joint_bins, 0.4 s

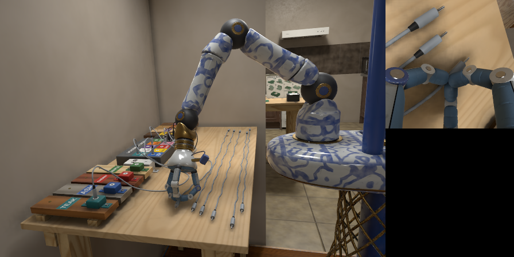R joints -6 49 22 105 43 22 -50, 480 314 16, 1 54 -84, 87 40 27, 2, tips 0 -10 132, 6 3 129, -8 6 133. Torso joints 579. Base. Camera 248 988 395, 25 -94 -23, -97 -24 -6

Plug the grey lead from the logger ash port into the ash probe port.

124 113 123 130 125 139 139 0 128 128 128 128 128 128 128 128 128 128 128 128 128
